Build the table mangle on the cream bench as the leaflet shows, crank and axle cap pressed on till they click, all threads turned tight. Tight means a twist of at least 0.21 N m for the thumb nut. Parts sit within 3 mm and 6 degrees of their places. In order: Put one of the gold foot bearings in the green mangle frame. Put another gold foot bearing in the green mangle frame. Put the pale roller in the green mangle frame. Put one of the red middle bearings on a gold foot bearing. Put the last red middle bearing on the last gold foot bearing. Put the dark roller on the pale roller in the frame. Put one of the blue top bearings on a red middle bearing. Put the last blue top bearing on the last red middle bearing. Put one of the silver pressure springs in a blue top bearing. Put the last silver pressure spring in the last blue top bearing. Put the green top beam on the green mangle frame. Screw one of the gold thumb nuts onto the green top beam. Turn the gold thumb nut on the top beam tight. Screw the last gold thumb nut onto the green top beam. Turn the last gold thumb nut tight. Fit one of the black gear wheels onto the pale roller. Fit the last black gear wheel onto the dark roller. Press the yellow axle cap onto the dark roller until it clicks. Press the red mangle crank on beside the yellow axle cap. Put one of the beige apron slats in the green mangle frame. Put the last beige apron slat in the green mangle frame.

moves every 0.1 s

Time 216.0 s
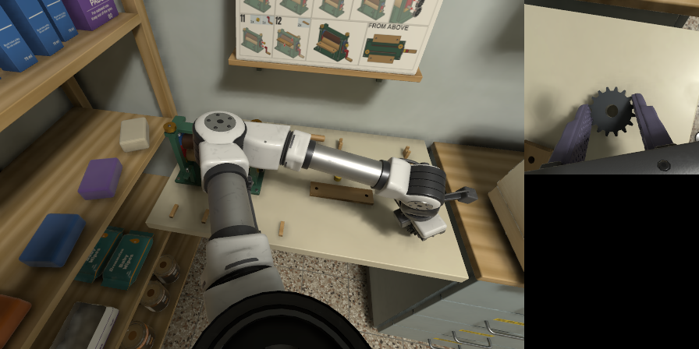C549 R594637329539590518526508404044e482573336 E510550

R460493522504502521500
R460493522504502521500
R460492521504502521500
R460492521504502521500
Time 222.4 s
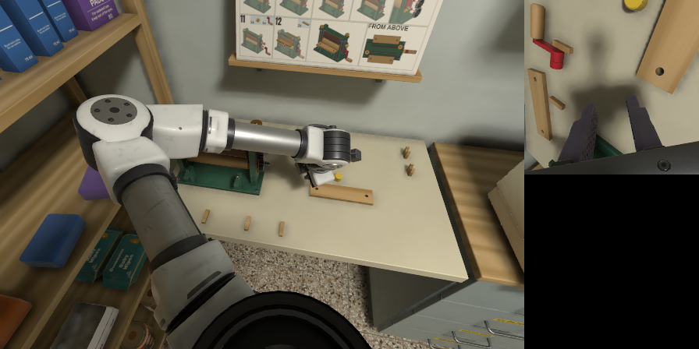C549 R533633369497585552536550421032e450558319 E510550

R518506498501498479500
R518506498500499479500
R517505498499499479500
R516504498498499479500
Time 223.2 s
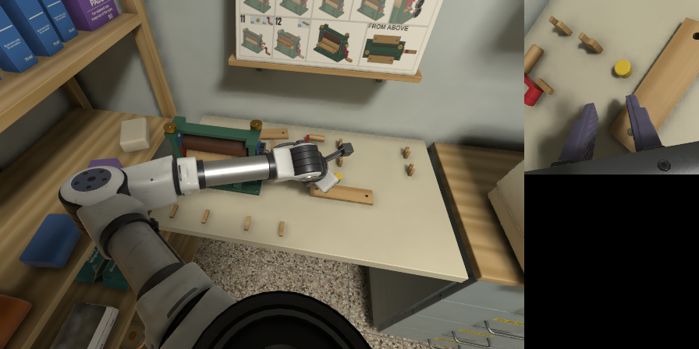C549 R547636367542576550560518422032e437583308 E510550

R515502499497499480500
R516504501497499484500
R514507504498500489500
R509506504499500494500
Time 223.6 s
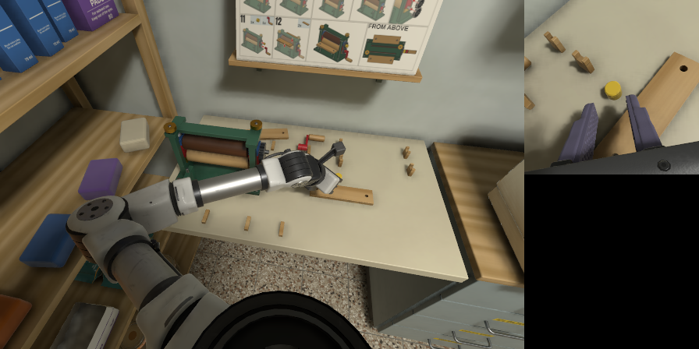C549 R553637368558566548563501422032e436595303 E510550

hold
hold
hold
R507508506
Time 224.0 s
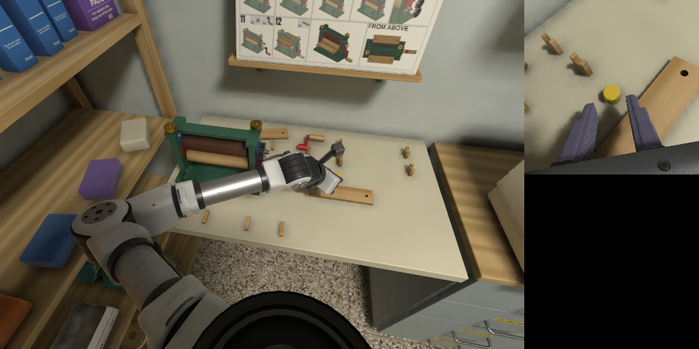C549 R554638369559565547563499422032e436596303 E510550

R514516512
R518519514
R514515511
R508508506
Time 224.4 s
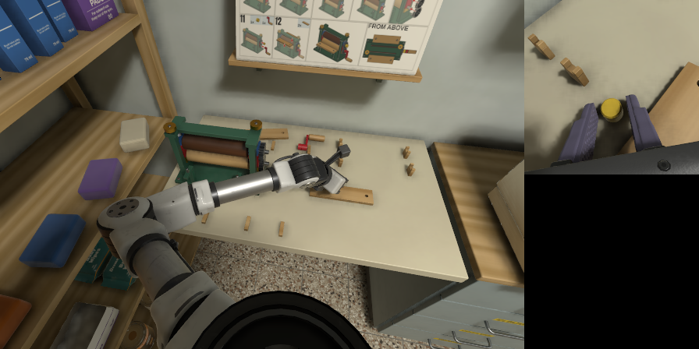C549 R560645373559565547563499422032e442601308 E510550

hold
hold
R500500500501500500468
hold
hold
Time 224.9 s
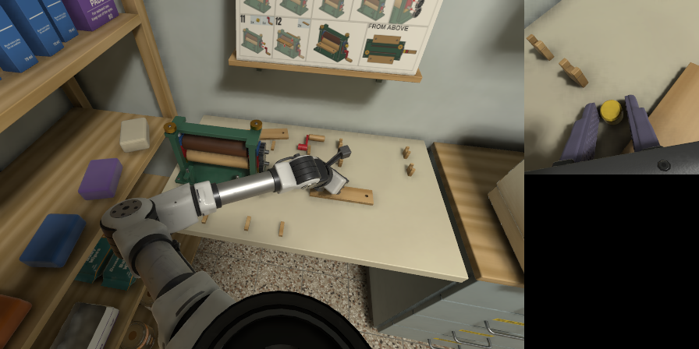C549 R560645374559565548563500422022e443602308 E510550

hold
hold
hold
R500491500
R498482500501500501500e498486504
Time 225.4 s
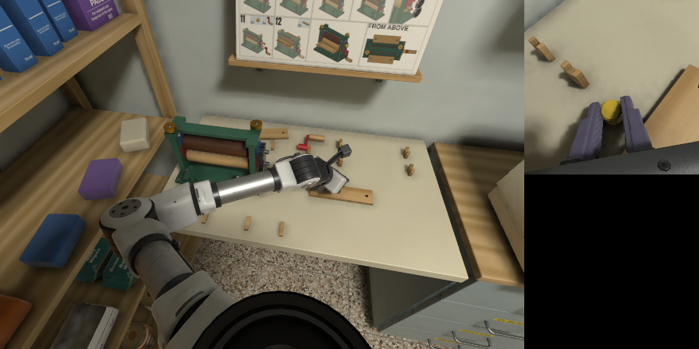C549 R560643374559565548563500422021e443602308 E510550

R493477500504499507500e497477507
R487479500506499513500
R483484500508499517500
R481490500509499518500
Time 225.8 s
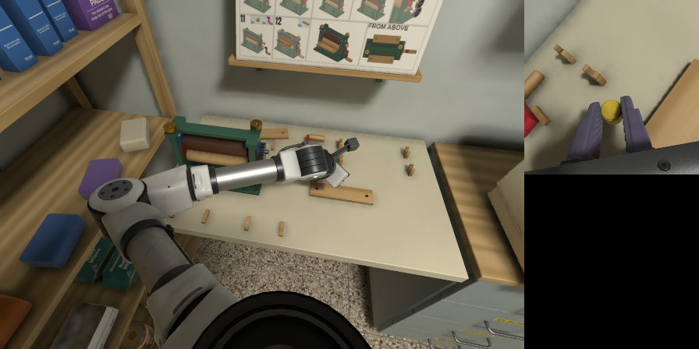C549 R555635374547569555562518424021e442591311 E510550

R481493499509498518500
R481492499508498519500
R481492499507498520500
R480492500507499520500
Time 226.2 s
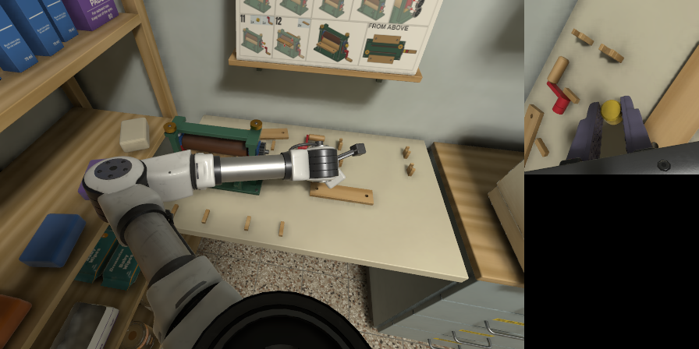C549 R547632373526572564556543429021e443582314 E510550

R480492499507499520500
R480491499506498520500e512468511
R480491498505498520500
R480491499504498520500
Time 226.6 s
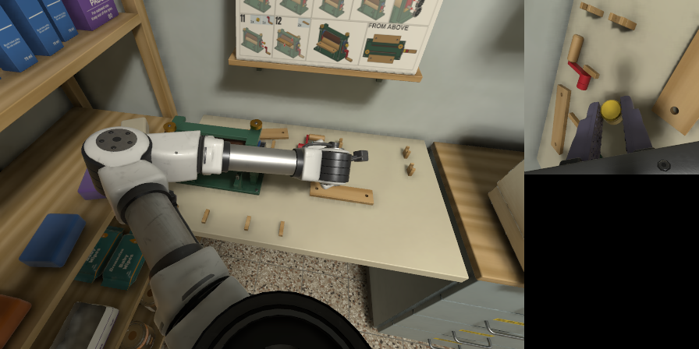C549 R539629373505571570543562434021e447569318 E510550

R480491499503498521500
R481490498503498521500
R481491498502498521500
R480491498501498521500
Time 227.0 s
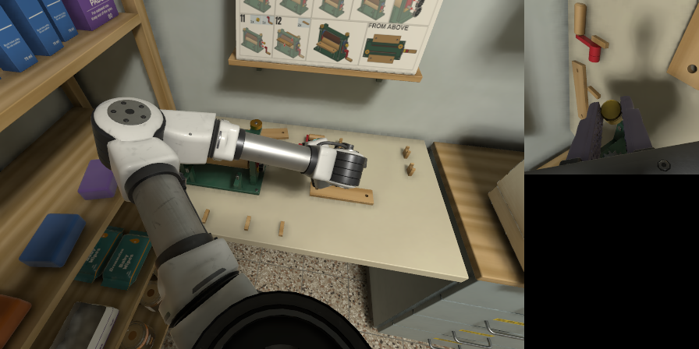C549 R531625372483566573524575438021e454559322 E510550

R480490498500498521500
R480490497500497521500
R481490497499497520500
R480490497499497520500
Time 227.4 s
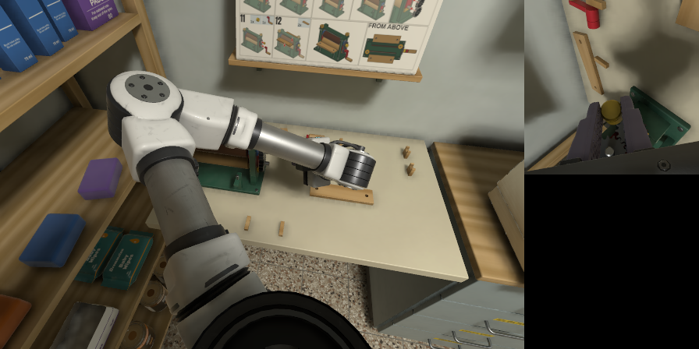C549 R523621371463559572504578438021e461551324 E510550

R477489498499497520500
R475490499499497519500
R475493501499498513500
R477497502499499507500
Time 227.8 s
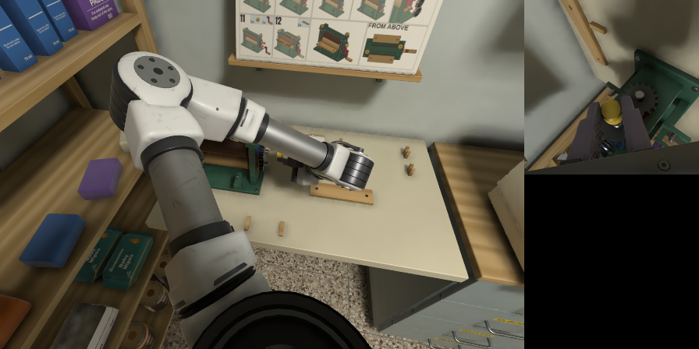C549 R513617371449550570489577437021e465545324 E510550

R485499502
hold
R500500500
hold
hold
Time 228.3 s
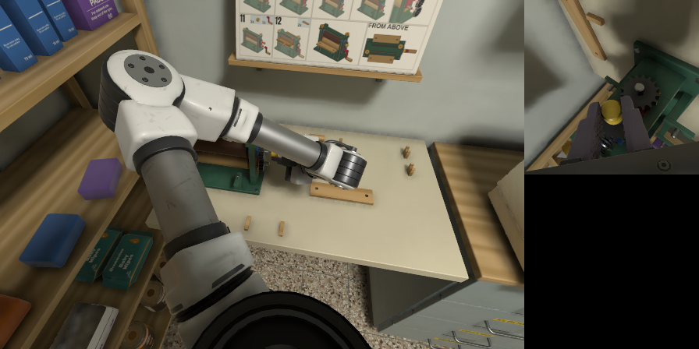C549 R511617371448549570488577437021e463544323 E510550

R496500500
R493500500
R492500501
R493500501
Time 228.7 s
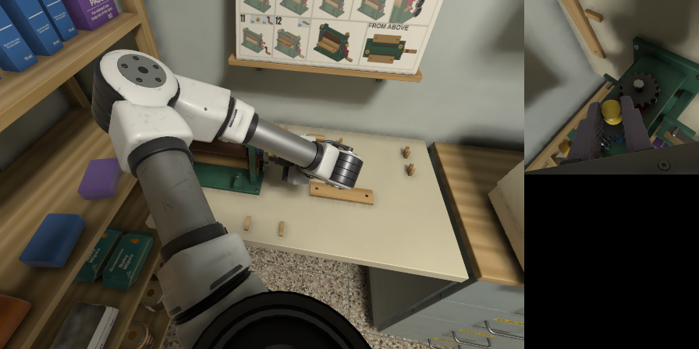C549 R509617372448549570488577437021e461543322 E510550

R495500501500499500500
hold
hold
hold
R498500500
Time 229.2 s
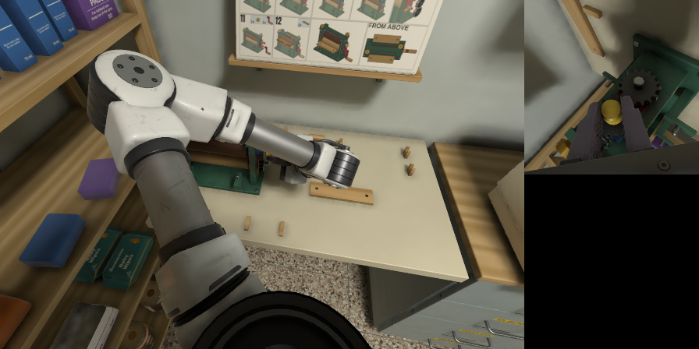C549 R507617372447549569488577437021e461543321 E510550

R495500501
R492501502
R491501503
R491502504
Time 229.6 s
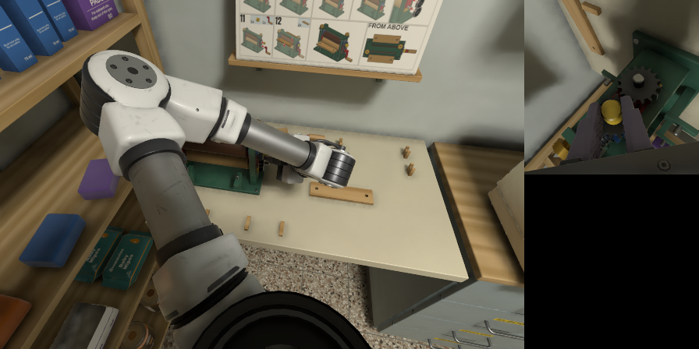C549 R506618372448550570488577437021e459542320 E510550

R490502504
hold
hold
R498501501500499500500
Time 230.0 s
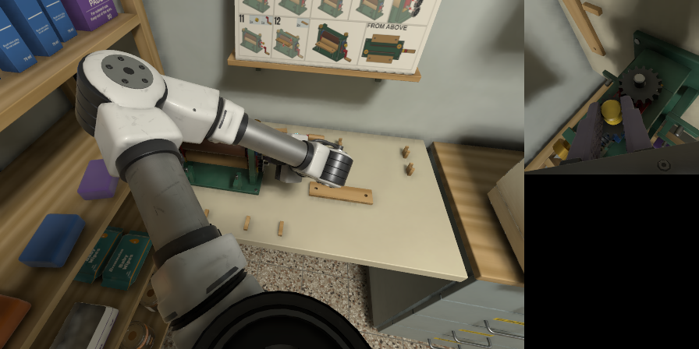C549 R505617373449549570488577437021e458542320 E510550

R504500498
R507500497
R508499497
hold
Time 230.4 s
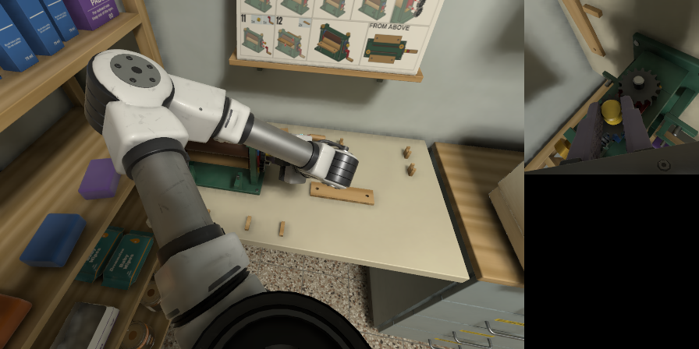C549 R507617372448549570488577437021e460543321 E510550

hold
hold
R499500500
R497500501
hold
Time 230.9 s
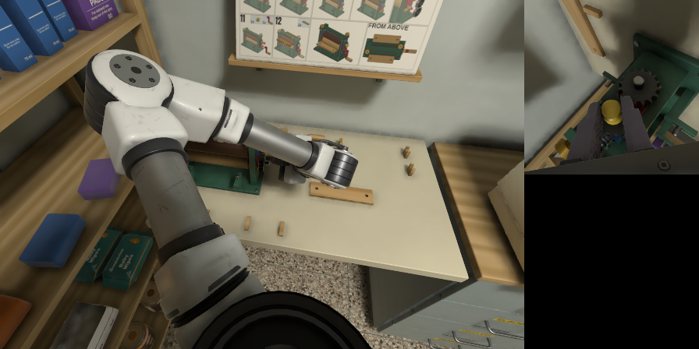C549 R507617372448549570488577437021e460543321 E510550

hold
hold
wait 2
R499500500500500500510
R499500500500500500507
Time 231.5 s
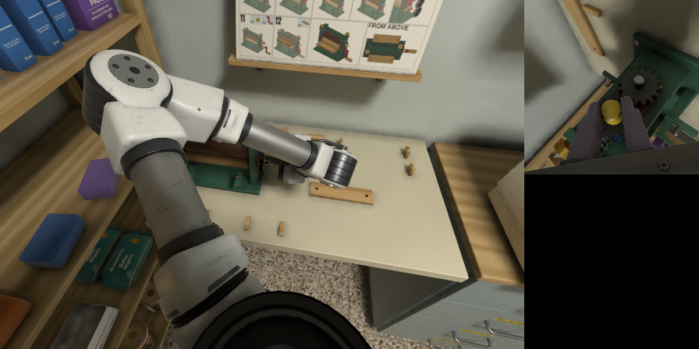C549 R506617372448549570488577437021e460543320 E510550

hold
hold
R502500500
R511499497498501499504
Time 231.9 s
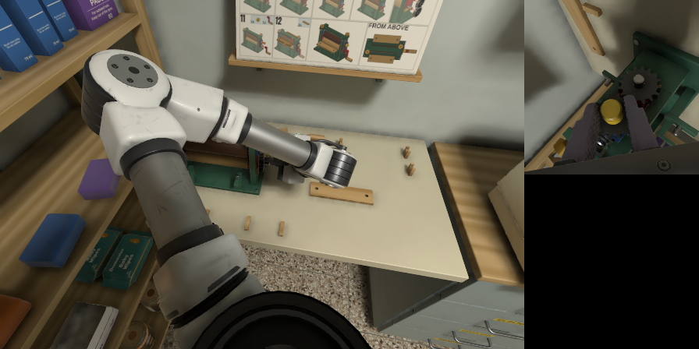C549 R506617372448549570488577437028e460542320 E510550

R521500495496502498500
R524507502491504495500
R521515512487506492500
R516519518484507490500
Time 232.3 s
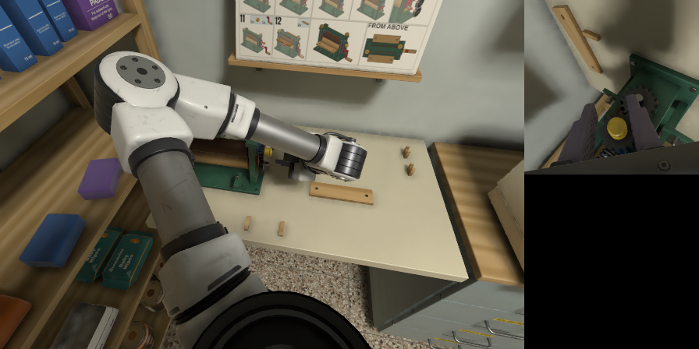C549 R515620373455560566490570429032e461544322 E510550

R516519519484508489500
R516519519484509489500
R517519519484509489500
R516520519484509489500
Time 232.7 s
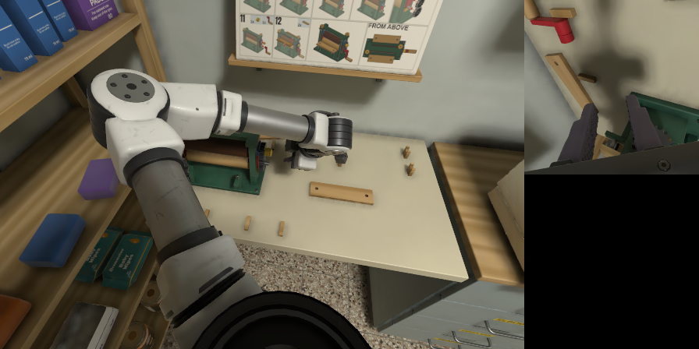C549 R521628381472579554490553416032e457550322 E510550

R516519519485509488500
R516519518485509488500
R517518518486509488500
R518517521486510489500
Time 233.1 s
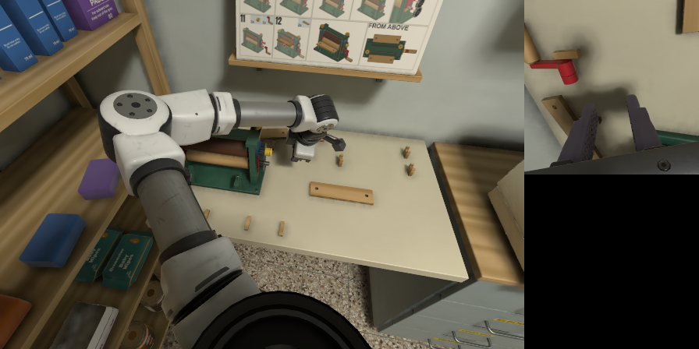C549 R528635388491592538486536408032e457558323 E510550

R516516525487509490500
R513511528491506492500
R509506526496503495500
R505501517
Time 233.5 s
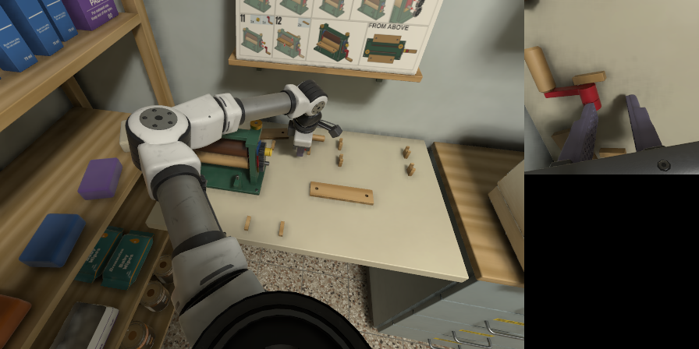C549 R534640398505597525481525405032e462567327 E510550

hold
hold
hold
hold
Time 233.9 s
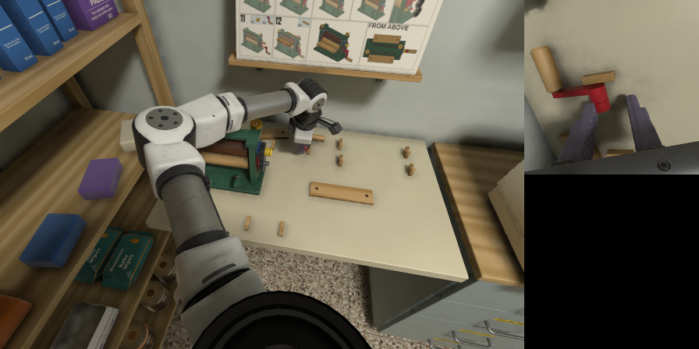C549 R534640400505597525481526405032e463567328 E510550

hold
hold
R501506506
R503512511
R503515513
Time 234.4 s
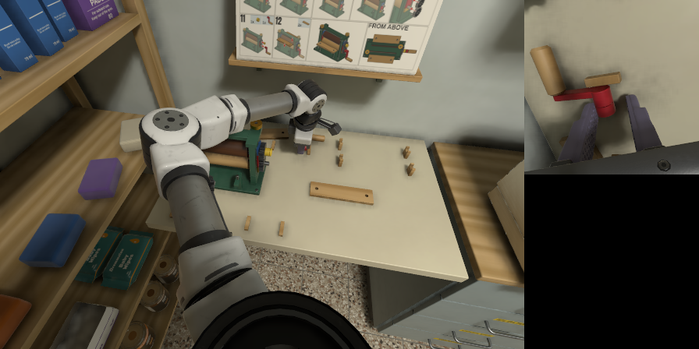C549 R535643403505597525481525405032e464569329 E510550

R502512511
R501506506
R501502502500500500500
R500500501
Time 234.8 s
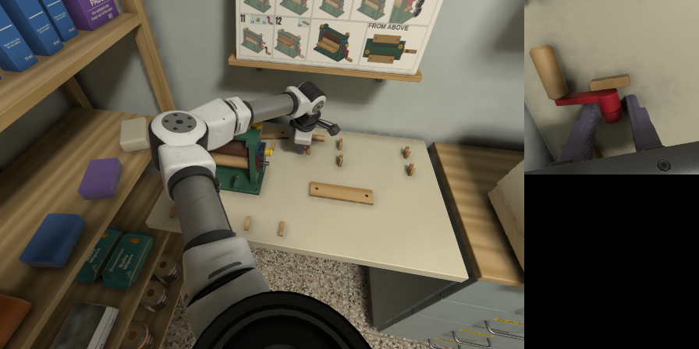C549 R535645405505597525481525405032e467571330 E510550

R500500501500500500468
hold
hold
hold
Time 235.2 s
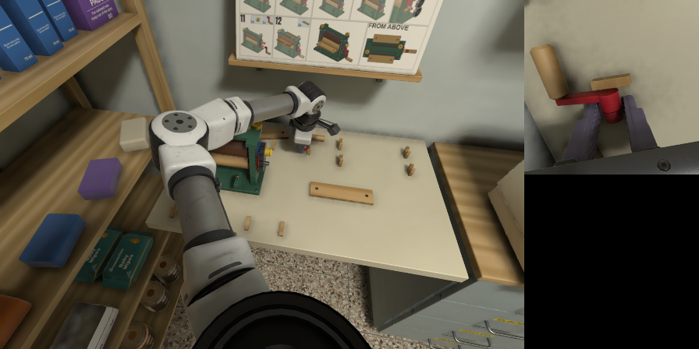C549 R535645405505597525481525405021e467571330 E510550

hold
hold
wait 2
R499495492
R497490482
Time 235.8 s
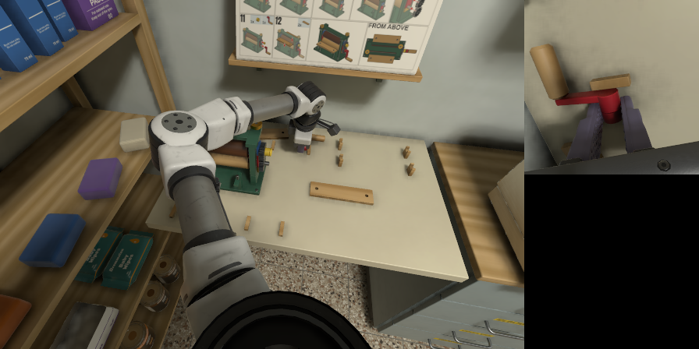C549 R535645404505597525481525405021e466570330 E510550

R494487472
R492488466499499499500
R491484464494497497500
R491479465488495495500e481496488
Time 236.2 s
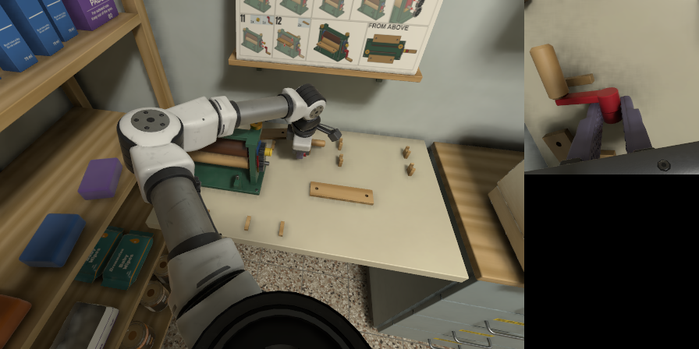C549 R532639392506597523483524404021e457566325 E510550

R492475469483494493500e485498490
R492473473482493492500
R492472476482492492500
R493471477482492492500
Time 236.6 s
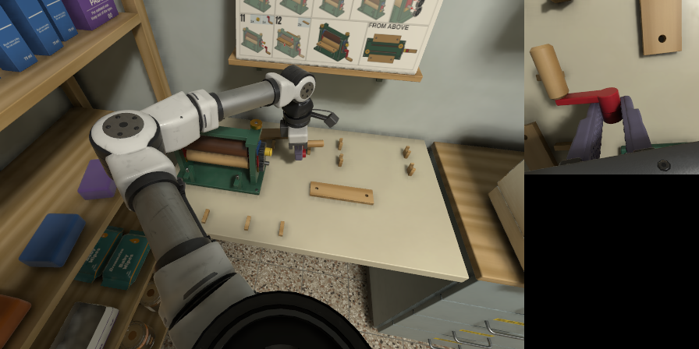C549 R529629380514599501493502400021e452564321 E510550

R493471477481492492500
R493471477481492492500
R493471477481492492500
R493470477482493493500
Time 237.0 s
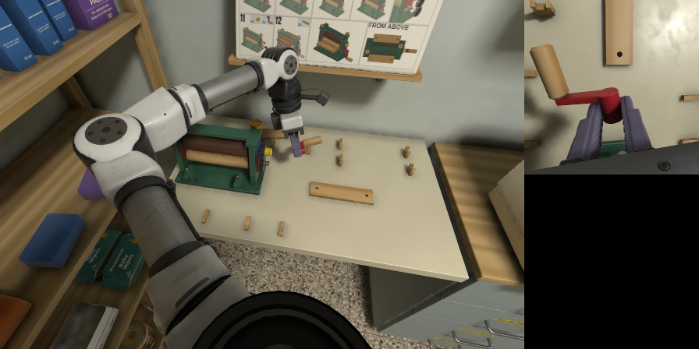C549 R526617371526594478503477403021e448564318 E510550

R493470477482493493500
R493470477482493493500
R493470477481492493500
R493470478481492494500
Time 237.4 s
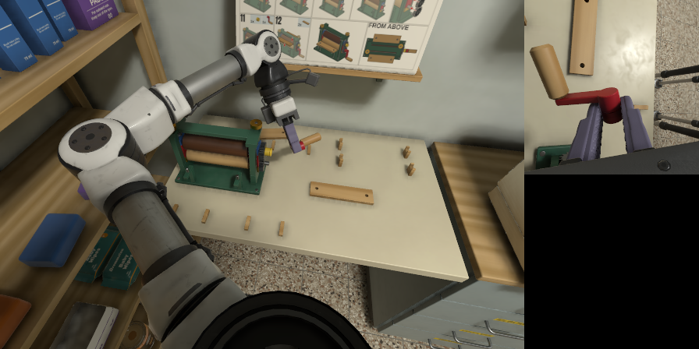C549 R523605362537583459510453412021e445564315 E510550

R493470478481493494500
R493470478481493494500
R493469478481493494500
R493469479481493494500
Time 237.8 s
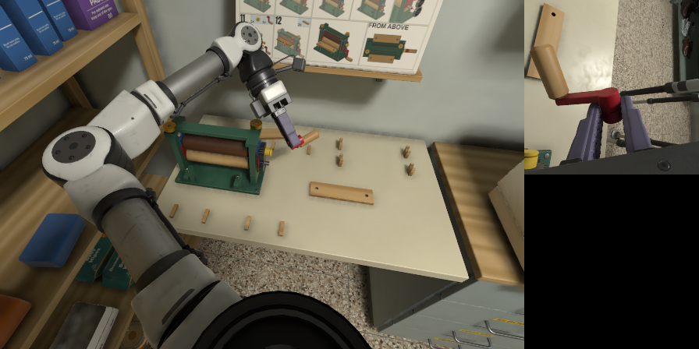C549 R520593353548567444513431429021e441565312 E510550

R493469479481493495500
R493469479481493495500e488500487
R493469480481493495500e488497486
R493471482481493495500
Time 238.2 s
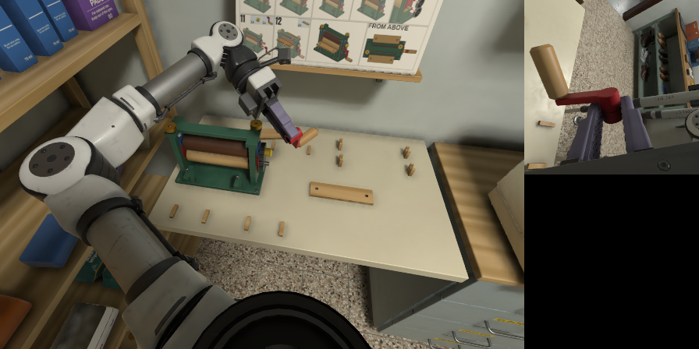C549 R517580344558547434514414451021e436565306 E510550

R495475485480494495500
R496477487480494495500
R497481489480494495500
R497484491481494495500
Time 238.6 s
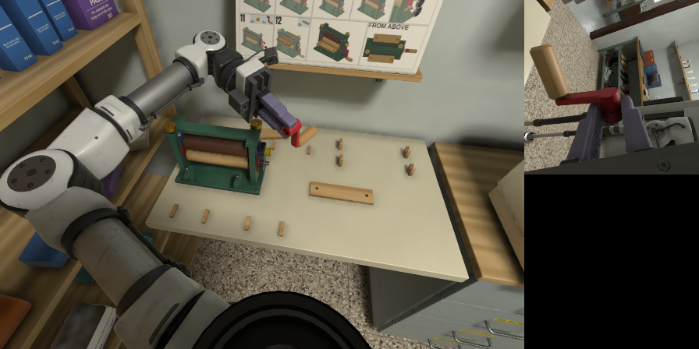C549 R515571339566525429512403478021e432566301 E510550

R498487494481494495500
R500489496481494495500e492509489
R501491498480495495500e493510490
R500493499480495495500e493511491
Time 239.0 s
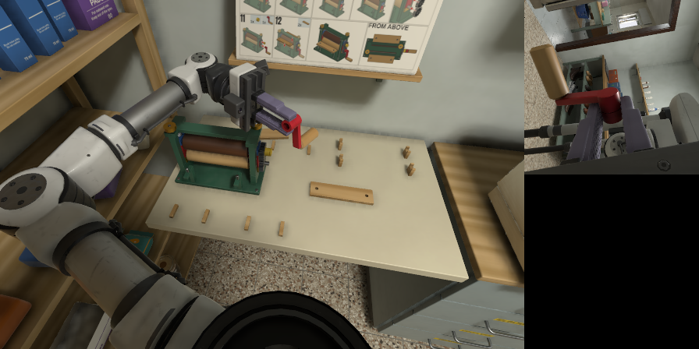C549 R515566337573501432506400505021e429571297 E510550

R500493500480495495500e493510490
R500493500480495496500e492510487
R500493500481495496500
R500493500481495495500
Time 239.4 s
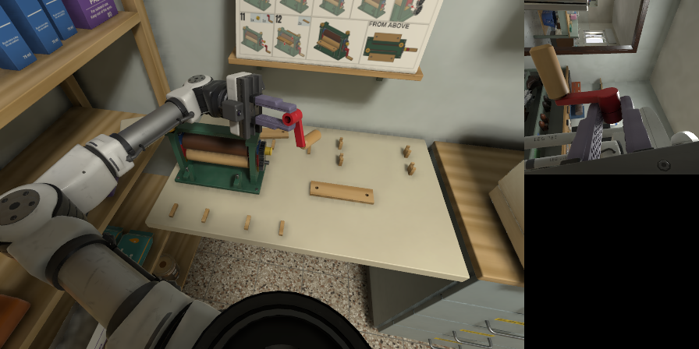C549 R515562337577479440499405532021e426574293 E510550

R500493500480495495500
R500494500480496495500
R499494501480496495500e493508484
R499494501480496495500e493506483
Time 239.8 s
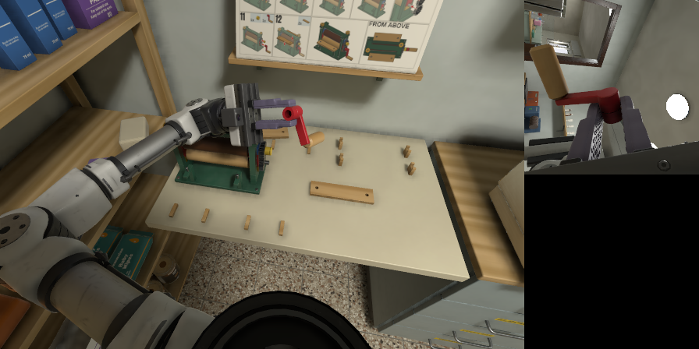C549 R515560337578458453491418557021e423579286 E510550

R499494501480496495500
R499495501481496495500
R499495502481496495500
R499495502480497494500
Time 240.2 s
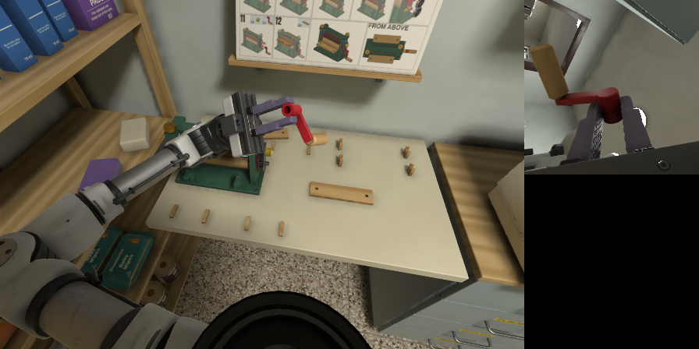C549 R514558337577443471482438576021e420583279 E510550

R499495502480497494500e494506480
R499495502480497494500e495504481
R499497503481497495500
R499500504481497494500
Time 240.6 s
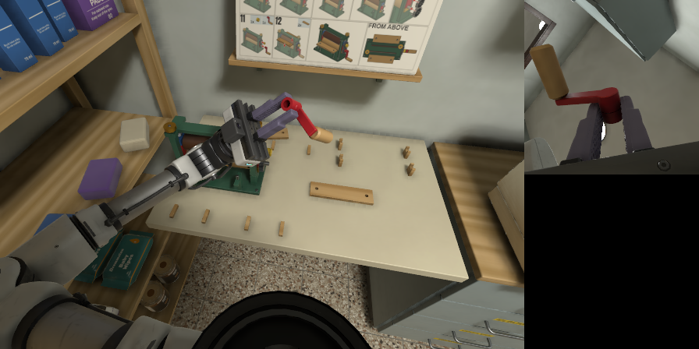C549 R514557338573432492475463589021e418585271 E510550

R499503505480497494500
R499506506480497493500
R499510507481497494500e499510484
R500514509481497493500e500513486
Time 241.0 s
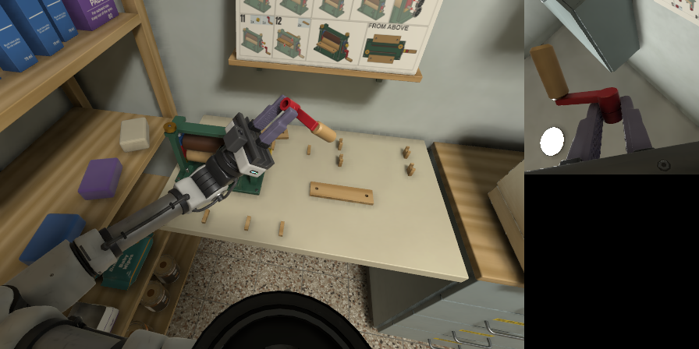C549 R514559341566427514469491595021e417590264 E510550

R501519511480498493500e501515488
R501522512480498493500e503519489
R501525513481497493500e504521489
R501526513481497493500e505521490
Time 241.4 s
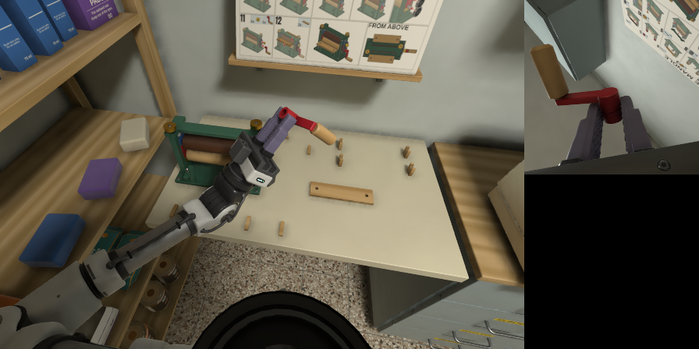C549 R514567346558428537466520592021e418597259 E510550

R501528514481497493500e506522490
R502528514481498493500e507523490
R502529514481498492500e508524490
R501529513480497492500e509524489
